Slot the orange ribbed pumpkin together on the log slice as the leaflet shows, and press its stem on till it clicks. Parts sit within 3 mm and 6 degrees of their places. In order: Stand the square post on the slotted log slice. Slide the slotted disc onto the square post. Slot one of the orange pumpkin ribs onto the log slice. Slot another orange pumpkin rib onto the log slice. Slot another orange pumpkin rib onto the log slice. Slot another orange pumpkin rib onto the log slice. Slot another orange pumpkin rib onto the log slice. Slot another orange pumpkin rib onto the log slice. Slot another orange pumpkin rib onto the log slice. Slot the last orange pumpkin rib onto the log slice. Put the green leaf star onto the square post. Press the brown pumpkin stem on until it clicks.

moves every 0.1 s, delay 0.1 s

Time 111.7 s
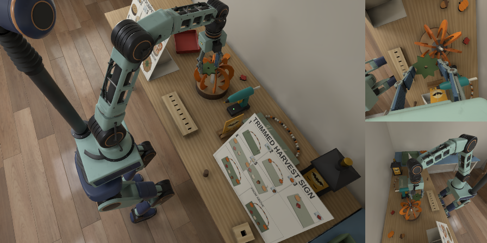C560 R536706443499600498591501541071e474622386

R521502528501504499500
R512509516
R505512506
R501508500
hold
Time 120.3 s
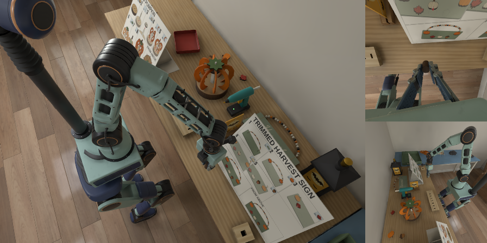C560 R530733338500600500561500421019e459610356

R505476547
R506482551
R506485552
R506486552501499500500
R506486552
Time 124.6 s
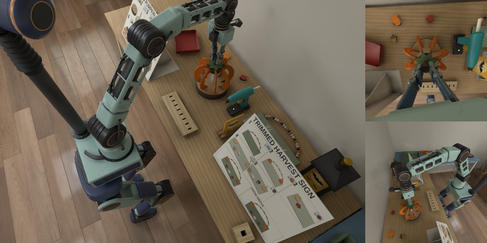C560 R543710452500600500563500423019e477629395

hold
hold
R500505500
R500501500
R500499500
R500497500
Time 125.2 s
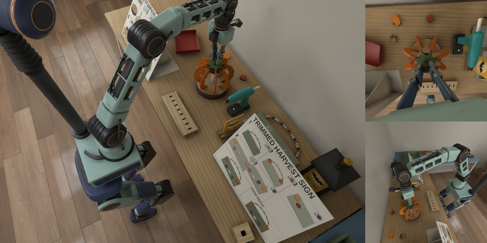C560 R543710452499600499563500423019e478629395

hold
hold
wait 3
R500501500
R500502500500499500524
hold
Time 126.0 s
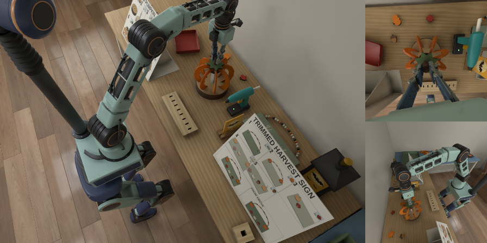C560 R543710452499600499564500423020e478629395

hold
hold
hold
hold
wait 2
R500494500
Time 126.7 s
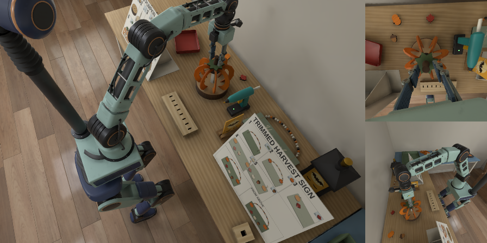C560 R543710452499600499564500423044e478629395

R500486500
R500476499
R500469499
R500467500
R499469500
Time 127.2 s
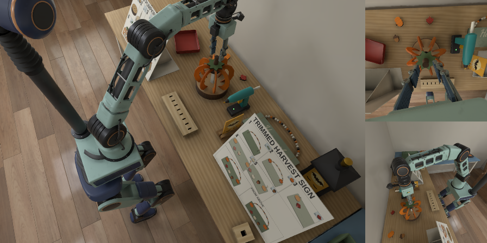C560 R543698452499600499564500423044e477629394

R499476500
R500484500
hold
R500499500
R500500500
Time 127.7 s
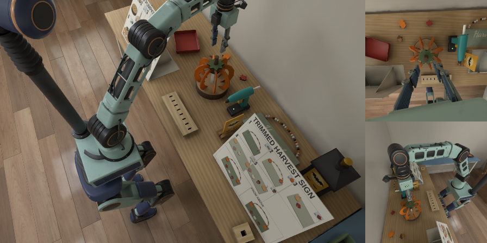C560 R543689452499600499564500423044e478629395

hold
hold
hold
hold
hold
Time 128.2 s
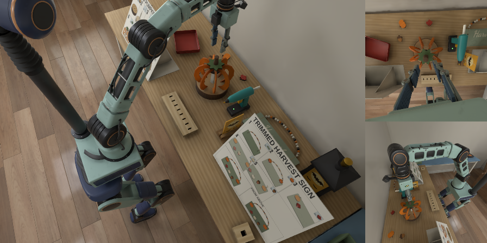C560 R543689452499600499564500423044e478629395

hold
hold
hold
hold
hold
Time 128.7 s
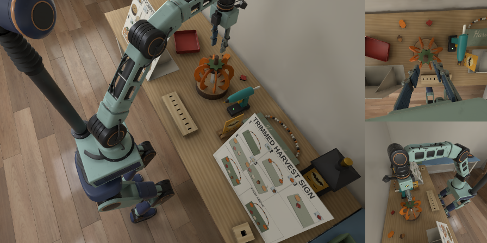C560 R543689452499600499564500423044e478629395

done
